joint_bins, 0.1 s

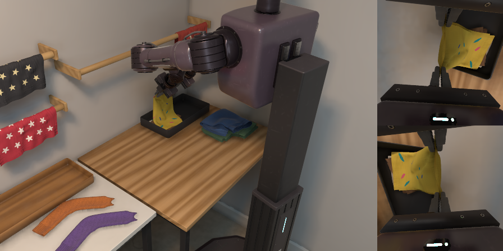R joints 25 17 -30 76 -24 -45 -47, 660 -107 1003, 62 21 -76, 74 16 65, 4. L joints 71 9 -104 68 -40 -45 55, 637 3 1003, 66 4 -75, -74 -16 -65, 4. Torso joints 943. Base. Camera -626 895 1822, 63 -55 -54, -64 -77 3

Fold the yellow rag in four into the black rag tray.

135 123 126 113 130 133 126 14 126 124 128 115 132 137 122 13 128 128 128 128
